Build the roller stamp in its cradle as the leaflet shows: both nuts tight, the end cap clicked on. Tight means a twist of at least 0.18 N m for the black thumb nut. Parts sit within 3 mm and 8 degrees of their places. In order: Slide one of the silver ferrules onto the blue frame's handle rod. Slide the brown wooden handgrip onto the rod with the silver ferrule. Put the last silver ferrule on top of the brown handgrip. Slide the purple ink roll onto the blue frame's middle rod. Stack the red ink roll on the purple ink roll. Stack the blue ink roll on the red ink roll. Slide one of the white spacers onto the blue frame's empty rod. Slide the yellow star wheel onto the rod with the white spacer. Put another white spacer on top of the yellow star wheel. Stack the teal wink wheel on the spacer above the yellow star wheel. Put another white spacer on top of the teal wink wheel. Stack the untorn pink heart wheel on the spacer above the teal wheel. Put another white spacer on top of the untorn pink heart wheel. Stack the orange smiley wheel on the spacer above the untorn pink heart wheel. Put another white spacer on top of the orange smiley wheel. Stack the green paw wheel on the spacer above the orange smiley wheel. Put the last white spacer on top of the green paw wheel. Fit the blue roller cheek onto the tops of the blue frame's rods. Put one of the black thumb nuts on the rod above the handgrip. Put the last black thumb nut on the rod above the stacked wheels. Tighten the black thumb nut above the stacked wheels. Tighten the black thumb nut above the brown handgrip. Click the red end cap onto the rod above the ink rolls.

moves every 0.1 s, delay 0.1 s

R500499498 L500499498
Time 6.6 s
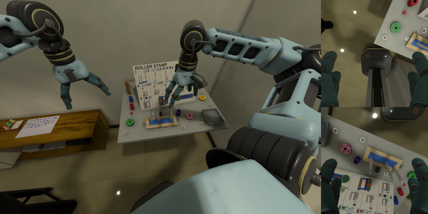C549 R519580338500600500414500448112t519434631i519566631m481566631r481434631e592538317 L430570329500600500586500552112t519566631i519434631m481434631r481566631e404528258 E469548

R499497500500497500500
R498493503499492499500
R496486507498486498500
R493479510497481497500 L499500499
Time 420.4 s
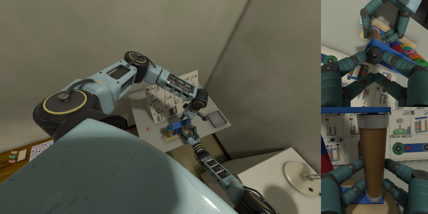C558 R542682324466514593594500534025t519478630i519520630m481519630r481481630e567612228 L538654329494600506428500430020t519518630i519481631m481494627r481506626e472571342 E539558

Ri502472486m502475489r502528486 L510500502500572500500t500494498i500512496m500498501r500503501e505490501
Ri502472486m502475489r502528486 L510500499500572500500t500496499i500509498m500495502r500505502e505490501
Ri502472486m502475489r502528486 L510500497500571500500t500497499i500507498m500494502r500506502e503491501
Ri502472486m502475489r502528486 L509500495500571500500t500497500i500506499m500494502r500506502
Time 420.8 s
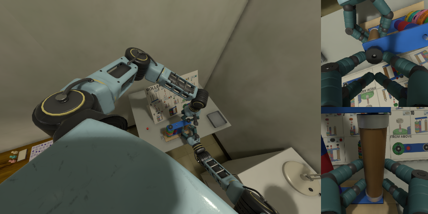C558 R542682324466514593594500534025t519478630i519520630m481519630r481481630e567612228 L541654330501600509400500509022t519519631i519481631m481492628r481508628e473568342 E539558

Ri502472486m502475489r502528486 L507500493500571500500i500506498
Ri502472486m502475489r502528486 L506500491500572500500t500496499i500508497m500499500r500501500
Ri502472486m502475489r502528486 L504500490500572500500r500499500e503495500
Ri502472486m502475489r502528486 L502500489500572500500i500507498r500499500e504494500
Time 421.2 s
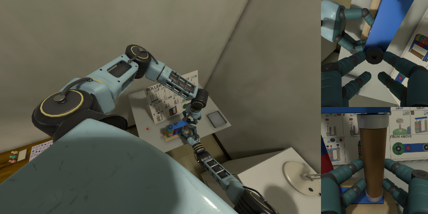C558 R541682324466514593594500534025t519478630i519520630m481519630r481481630e566612228 L544654328507600505441500581023t519519631i519480631m481487630r481514629e474566342 E539558

Ri502472486m502475489r502528486 L500500488500572500500t500495499i500508498e504494500
Ri502472486m502475489r502528486 L497500488500572500500t500494498i500510497m500503499r500497499e503496500
Ri502472486m502475489r502528486 L495499489500572500500t500493498e502497500
Ri502472486m502475489r502528486 L493499490500571500500e501497500
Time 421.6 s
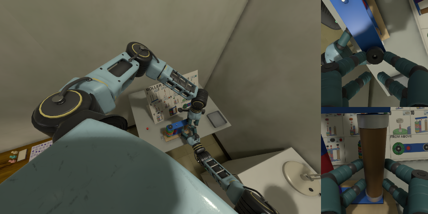C558 R541682324466514593594500534025t519478630i519520630m481519630r481481630e567612228 L545654324508600498523500597022t519520631i519481631m481488629r481512629e475563342 E539558

Ri502472486m502475489r502528486 L492500491500571500500i500508498m500501500r500499500e503499499
Ri502472486m502475489r502528486 L490500493500571500500t500494498m500499500r500501500e503500499
Ri502472486m502475489r502528486 L490500495500568500500t500496499i500506498e503500499
Ri502472486m502475489r502528486 L492499497500548500500t500499500i500502499m500499500r500501500e501499500
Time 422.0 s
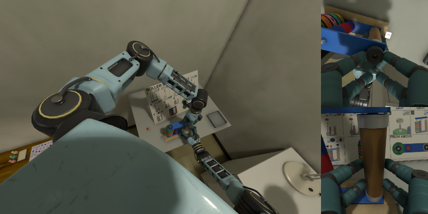C558 R541682324466514593594500534025t519478630i519520630m481519630r481480630e566612228 L543654321504600493588500547022t519520631i519481631m481490628r481510629e476563342 E539558

Ri502472486m502475489r502528486 L495499498500525500500t500501500i500499500e501499500
Ri502472486m502475489r502528486 Lt500503500i500497500m500497500r500503500
Ri502472486m502475489r502528486 L499500499500502500500t500505500i500495500m500495500r500505500
Ri502472486m502475489r502528486 Lt500505500i500494500m500490502r500510502
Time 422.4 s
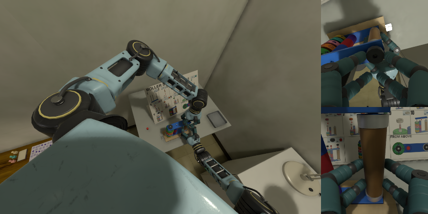C558 R541682324466514593594500534025t519478630i519520630m481519630r481481630e567612228 L541654321501600492600500506026t519522631i519480631m481489628r481511629e476562342 E539558

Ri502472486m502475489r502528486 Li500496500m500490502r500510502
Ri502472486m502475489r502528486 Lt499500500m500491502r500509502
Ri502472486m502475489r502528486 Lt500499500
Ri502472486m502475489r502528486
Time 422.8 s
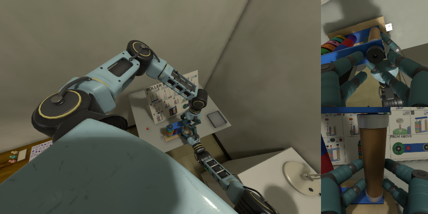C558 R542682324466514593594500534025t519478630i519520630m481519630r481481630e567612228 L541654321501600492600500505035t519526631i519475631m481479630r481521630e476562342 E539558

Ri502472486m502475489r502528486
Ri502472486m502475489r502528486 Lm500499500r500501500
Ri502472486m502475489r502528486
Ri502472486m502475489r502528486 Lr500501500
Ri502472486m502475489r502528486 L500499500500496500500
Ri502472486m502475489r502528486 L503499501500476500500
Ri502472486m502475489r502528486 L507499502500453500500
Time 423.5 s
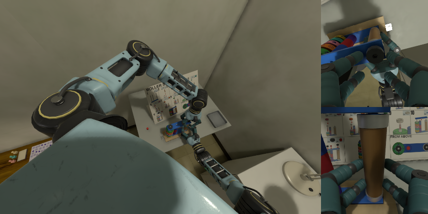C558 R541682324466514593594500534025t519478630i519520630m481519630r481481630e567612228 L541654321501600492600500506034t519525631i519475631m481476631r481525631e476562342 E539558

Ri502472486m502475489r502528486 L509500503500436500500e499501500
Ri502472486m502475489r502528486 L508500505500430500500e499501500
Ri502472486m502475489r502528486 L506500507500428500500e500501500
Ri502472486m502475489r502528486 L505500508500428500500e498503500
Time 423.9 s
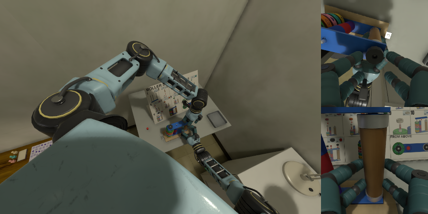C558 R542682324466514593594500534025t519478630i519520630m481519630r481481630e567612228 L544654322506600494576500565034t519525631i519475631m481475631r481525631e475563342 E539558

Ri502472486m502475489r502528486 L503500509500428500500e498502500
Ri502472486m502475489r502528486 L501499509500428500500
Ri502472486m502475489r502528486 L498499509500428500500
Ri502472486m502475489r502528486 L496499509500428500500
